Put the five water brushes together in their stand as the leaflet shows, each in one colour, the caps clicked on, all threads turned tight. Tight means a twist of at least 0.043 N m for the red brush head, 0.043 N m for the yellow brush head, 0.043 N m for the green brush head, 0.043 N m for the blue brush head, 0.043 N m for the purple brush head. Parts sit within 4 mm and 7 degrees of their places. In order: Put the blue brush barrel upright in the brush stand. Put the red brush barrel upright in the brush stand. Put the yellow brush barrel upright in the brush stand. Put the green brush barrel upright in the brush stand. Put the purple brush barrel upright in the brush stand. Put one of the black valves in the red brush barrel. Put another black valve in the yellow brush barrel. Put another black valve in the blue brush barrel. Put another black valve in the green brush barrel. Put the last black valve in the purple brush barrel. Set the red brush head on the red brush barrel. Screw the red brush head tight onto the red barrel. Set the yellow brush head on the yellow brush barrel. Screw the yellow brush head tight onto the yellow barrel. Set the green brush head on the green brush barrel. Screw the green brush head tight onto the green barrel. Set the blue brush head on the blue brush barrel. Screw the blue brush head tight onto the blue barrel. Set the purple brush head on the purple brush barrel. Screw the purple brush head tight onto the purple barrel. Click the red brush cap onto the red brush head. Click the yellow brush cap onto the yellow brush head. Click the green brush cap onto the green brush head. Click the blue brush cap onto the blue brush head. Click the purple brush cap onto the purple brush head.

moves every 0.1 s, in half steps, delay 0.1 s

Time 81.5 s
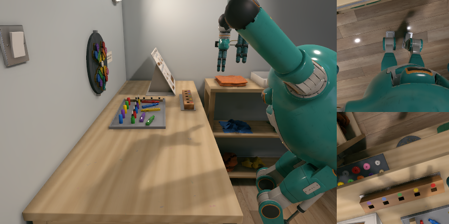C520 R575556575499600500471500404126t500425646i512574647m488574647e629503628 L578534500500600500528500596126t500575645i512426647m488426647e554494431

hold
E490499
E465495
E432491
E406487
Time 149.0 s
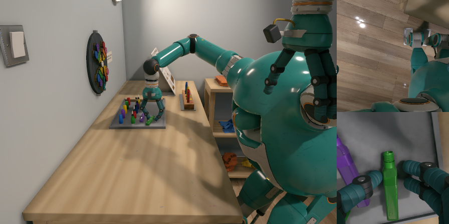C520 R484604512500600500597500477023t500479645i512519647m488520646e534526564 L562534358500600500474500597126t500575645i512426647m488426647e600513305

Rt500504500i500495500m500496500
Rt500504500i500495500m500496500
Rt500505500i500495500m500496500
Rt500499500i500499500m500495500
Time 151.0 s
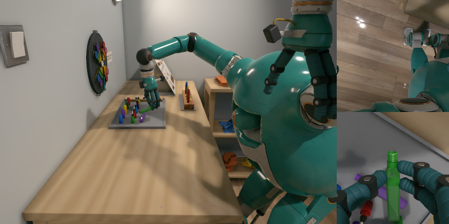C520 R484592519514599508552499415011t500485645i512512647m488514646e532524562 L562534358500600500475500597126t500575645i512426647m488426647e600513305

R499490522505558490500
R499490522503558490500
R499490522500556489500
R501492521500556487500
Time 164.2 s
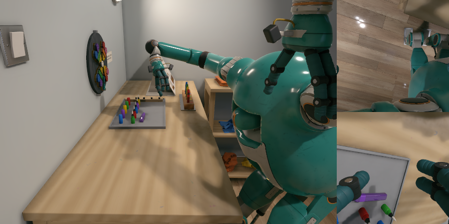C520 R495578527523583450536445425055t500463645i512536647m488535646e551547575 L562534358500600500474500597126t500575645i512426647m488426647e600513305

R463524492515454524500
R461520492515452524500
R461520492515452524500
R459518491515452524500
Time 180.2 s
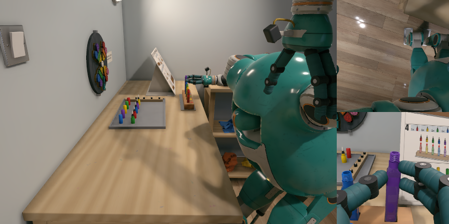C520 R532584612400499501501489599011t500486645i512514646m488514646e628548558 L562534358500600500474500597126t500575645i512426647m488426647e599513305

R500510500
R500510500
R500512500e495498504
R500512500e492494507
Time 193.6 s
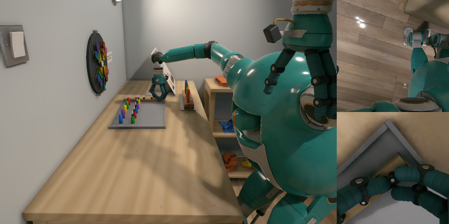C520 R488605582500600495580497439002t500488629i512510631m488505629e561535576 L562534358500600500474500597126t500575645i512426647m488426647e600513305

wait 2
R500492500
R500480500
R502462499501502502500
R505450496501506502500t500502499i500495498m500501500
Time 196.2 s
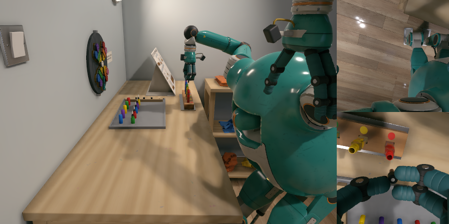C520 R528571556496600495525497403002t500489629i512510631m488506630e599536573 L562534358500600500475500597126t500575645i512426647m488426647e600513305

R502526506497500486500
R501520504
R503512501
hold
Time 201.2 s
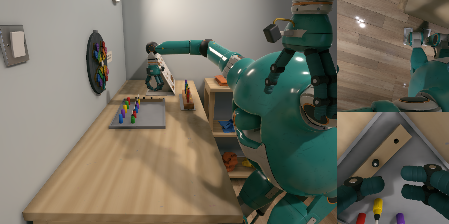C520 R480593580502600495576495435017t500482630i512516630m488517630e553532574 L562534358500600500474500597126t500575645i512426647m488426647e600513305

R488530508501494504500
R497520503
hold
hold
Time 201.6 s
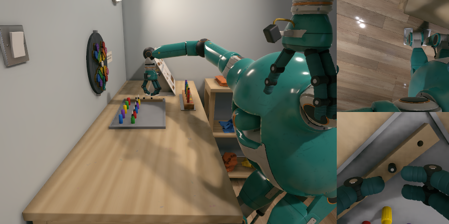C520 R476599582500600495579497439017t500482630i512516630m488517630e549532572 L562534358500600500474500597126t500575645i512426647m488426647e600513305

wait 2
R500502500
R499506498
R499508498
R500510500
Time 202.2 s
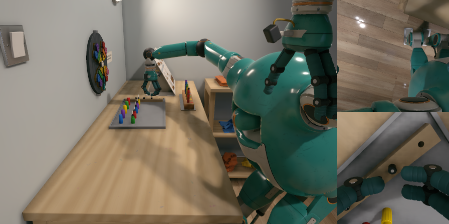C520 R476600582500600495579497439017t500482630i512516630m488517630e550532572 L562534358500600500474500597126t500575645i512426647m488426647e599513305

R500512500
R500512500
R500510500
R500510500
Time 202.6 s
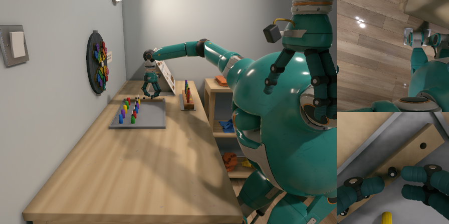C520 R476602582500600495579497439017t500482630i512516630m488517630e549532572 L562534358500600500474500597126t500575645i512426647m488426647e599513305

R500512500
R500512500
R500510500
R500506500
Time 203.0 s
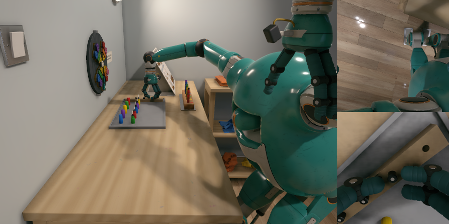C520 R476605582500600495579497439017t500482630i512516630m488517630e549532572 L562534358500600500474500597126t500575645i512426647m488426647e599513305

R500500500
hold
R500500500
Rt500499501
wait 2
Rt500504500i500496500m500496500
Rt500505500i500495500
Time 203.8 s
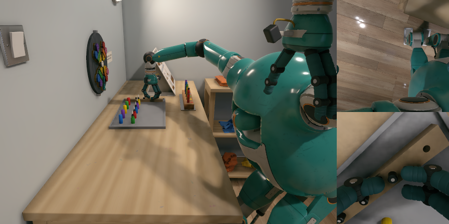C520 R476605582500600496579497439017t500483629i512516630m488517630e549532572 L562534358500600500474500597126t500575645i512426647m488426647e599513305

Rm500495500
Rt500503500i500495500m500495500
Rt500503500i500495500m500495500
Rt500503500i500495500m500495500
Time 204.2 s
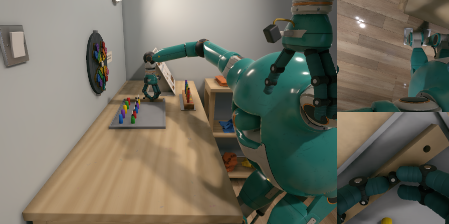C520 R476605582500600495579497439007t500487629i512511630m488511630e549532572 L562534358500600500474500597126t500575645i512426647m488426647e599513305

Rt500498500i500501500m500495500
R500502500t500500499i500499499m500501500
Rt500502498i500497498m500500499
R500502500t500505498i500496498m500499498
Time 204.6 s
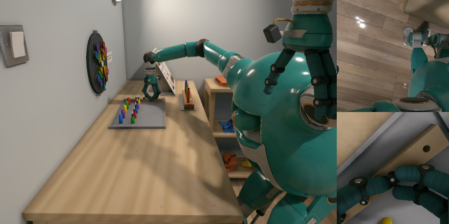C520 R476605582500600495579497439004t500487629i512510631m488507630e549532572 L562534358500600500474500597126t500575645i512426647m488426647e599513305

R500502500i500496498
R500504500m500498499
Ri500495498
hold
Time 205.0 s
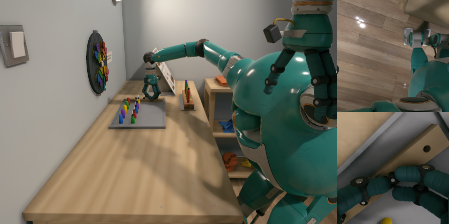C520 R476605582500600496579497439003t500489629i512510630m488506629e549532572 L562534358500600500474500597126t500575645i512426647m488426647e599513305

R500502500
hold
hold
hold
R500490500
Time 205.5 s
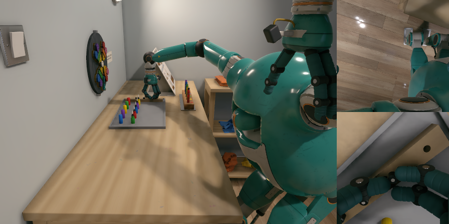C520 R476605582500600496579497439002t500489629i512510631m488505628e549532572 L562534358500600500474500597126t500575645i512426647m488426647e599513305

R500476500
R502458499500504500500
R510448499500512500500t500501499i500496498m500501501
R534446494500528500500
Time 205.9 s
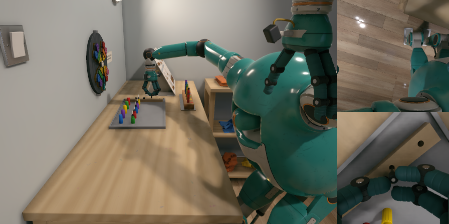C520 R477598582500600495578497437002t500489629i512511631m488505629e550532573 L562534358500600500474500597126t500575645i512426647m488426647e599513305

R557450488500544500500
R571458485500552500500
R571464485498554501500t500502499i500496498
R567468485497556499500t500503499e568502508
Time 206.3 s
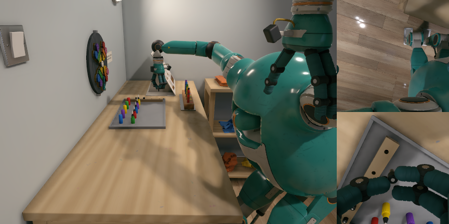C520 R489588580498600496554498416003t500488629i512510631m488506629e563535576 L562534358500600500474500597126t500575645i512426647m488426647e599513305

R565468486499556498500i500495498m500499500
R561466487499556498500
R559464488500556500500t500504498i500494497
R559462488500556500500
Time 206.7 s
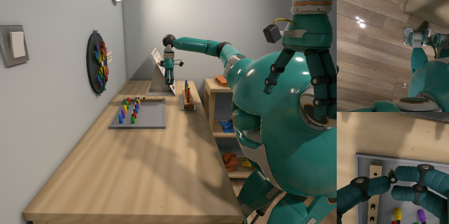C520 R503581577496600496515497401002t500489629i512510631m488505629e577536577 L562534358500600500474500597126t500575645i512426647m488426647e600513305

R561462487500556500500m500499500
R565460486498556501500
R567460487500554500500
R564466488499546498500
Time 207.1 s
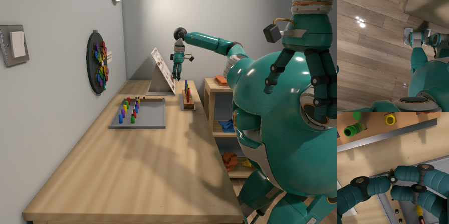C520 R516572574494600499474497404002t500489629i512510631m488505629e590536576 L562534358500600500474500597126t500575645i512426647m488426647e600513305

R554480490499536498500
R535500492499526498500
R518514496498514501500t500503499m500501500
R506512498498506501500t500502500i500496498m500502501
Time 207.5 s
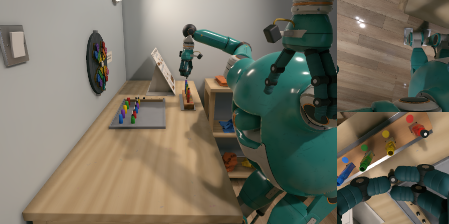C520 R526570571494600500451497413001t500489629i512510631m488504629e600536573 L562534358500600500474500597126t500575645i512426647m488426647e600513305

hold
R500502500t500502499
hold
R500502500499500498500
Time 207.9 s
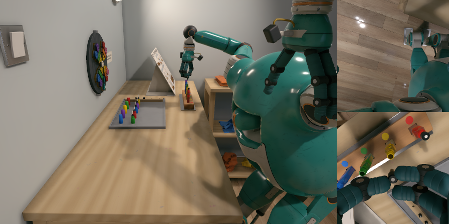C520 R527571571494600500450496414002t500489630i512510631m488506630e601536573 L562534358500600500474500597126t500575645i512426647m488426647e600513305

R502514499494500494500i500495498
R506526500490500489500
R506530500493500492500
R504524499
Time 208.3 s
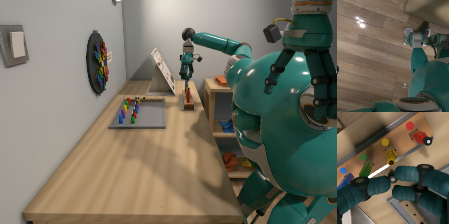C520 R528575571499600495449495414002t500489630i512510632m488506630e600537573 L562534358500600500474500597126t500575645i512426647m488426647e600513305

R502514499
hold
hold
hold
R500502500498500501500
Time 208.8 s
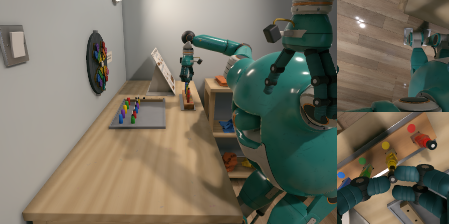C520 R528577571499600494449495414002t500489630i512510632m488506630e601537573 L562534358500600500474500597126t500575645i512426647m488426647e600513305

R499506498496500499500
R497510499494500500500
R496510501496500499500
R498510501
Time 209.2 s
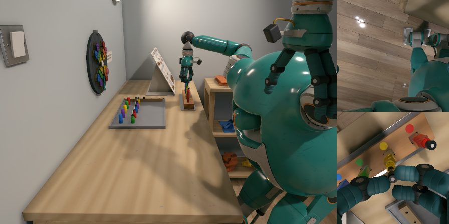C520 R528579571499600491449492414002t500489630i512510632m488506630e600538573 L562534358500600500474500597126t500575645i512426647m488426647e600513305

R498508501
R498506501
R498508501
R500510500
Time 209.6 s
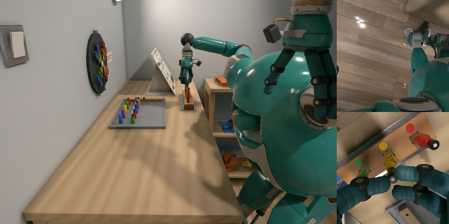C520 R527580571500600491449492414002t500489630i512510632m488506630e600539574 L562534358500600500474500597126t500575645i512426647m488426647e600513305

R500510500
R500510500
R500512500
R502512499
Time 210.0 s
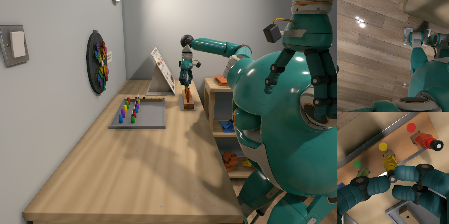C520 R527583571500600491449492414002t500489630i512510632m488506630e600539574 L562534358500600500474500597126t500575645i512426647m488426647e600513305

R502508499
R500500500t500503499i500495497m500499499
hold
hold
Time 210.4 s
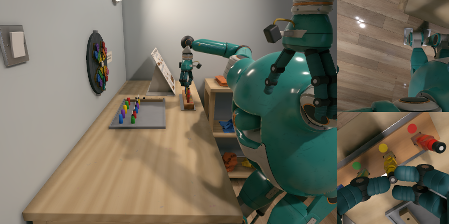C520 R527583571500600491449492414002t500489630i512510631m488506630e601540573 L562534358500600500474500597126t500575645i512426647m488426647e600513305

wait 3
Rt500502499
Rt500501499i500498499
Rt500499500i500501500m500501500
Rt500498500i500502500m500502500
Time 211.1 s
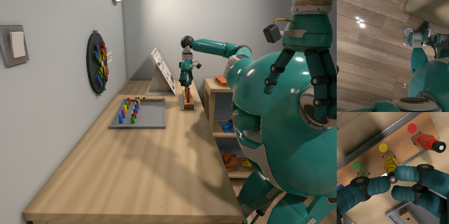C520 R527583571500600491449492414002t500489630i512510632m488505629e601540573 L562534358500600500474500597126t500575645i512426647m488426647e600513305

Rt500496500i500504500m500504500
Rt500495500i500505500m500505500
Rt500495500i500505500m500508501
Rt500497500i500503499m500507501
